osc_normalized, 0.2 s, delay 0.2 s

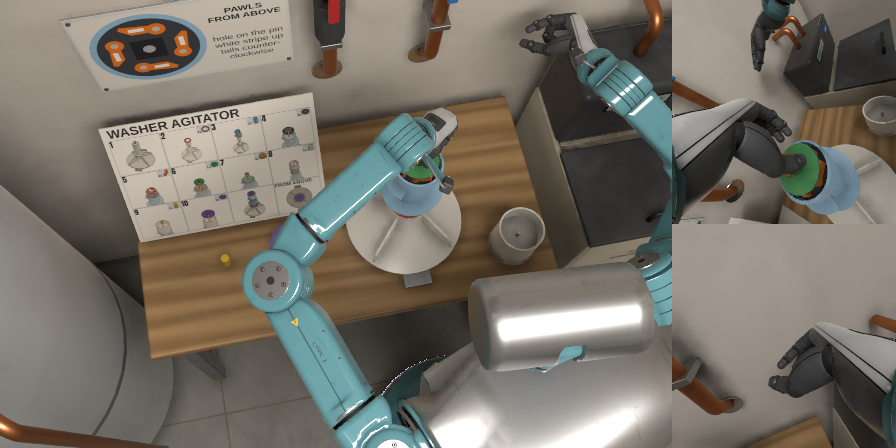R 568 -378 392, 67 47 -57, 58 -82 0, 7, tips 15 31 124, 15 62 126, 7 44 74. L 482 -112 357, 1 0 -100, -42 91 0, 37, tips 23 -23 124, 24 -74 125, 6 -75 126. Base. Camera 109 316 1541, 27 -17 -95, -52 -86 0

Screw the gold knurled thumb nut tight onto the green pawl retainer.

[0.000, 0.000, 0.000, 0.000, 0.000, 0.000, 0.86, 0.000, 0.000, 0.000, 0.000, 0.000, 0.000, 0.000, 0.000, 0.000, 0.001, 0.005, 0.001, 0.000, 0.000, 0.000, 0.06, -0.024, -0.003, -0.002, 0.000, 0.000, 0.000, 0.000, 0.000, 0.000, 0.000, 0.000, 0.000]
